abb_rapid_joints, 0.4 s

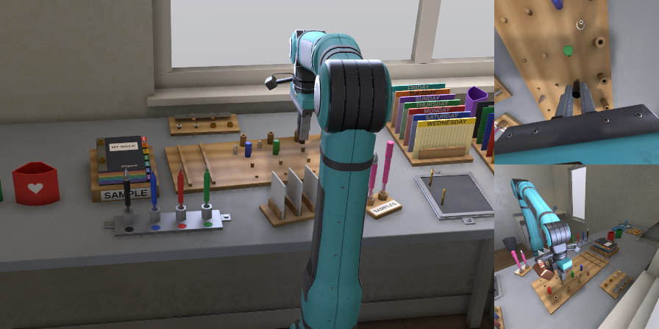R joints -13 -6 115 0 70 80, 569 116 66, 0 0 -100, 92 39 0, 14. Camera -1189 -23 1047, 84 13 -52, 17 -98 3
MoveAbsJ [-12.9,-5.5,115.5,0.0,70.0,80.2], vmax, fine, tool0;
g_MoveTo 13.9;

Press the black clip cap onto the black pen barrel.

MoveAbsJ [-21.8,-11.4,114.8,0.3,76.6,90.0], vmax, fine, tool0;
g_MoveTo 0.4;
